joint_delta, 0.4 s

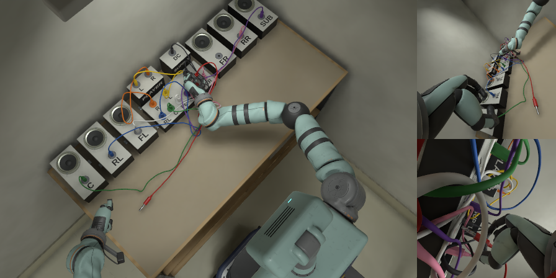R joints 74 46 -72 73 7 -81 63, 749 -303 103, 48 -83 -29, 87 41 29, 3, tips 14 27 91, 17 48 93, 6 38 53. L joints 101 95 -85 108 136 -40 -17, 554 253 231, 17 -20 -97, -64 73 -26, 12, tips 14 -22 90, 14 -57 91, 5 -37 62. Torso joints 162. Base. Camera 214 192 1421, 23 -24 -94, -73 -69 0

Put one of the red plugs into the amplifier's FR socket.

R525490486502585482370497t501507497i500492496m500501499 L500500500500500500500499t500500500i500500500m500500500
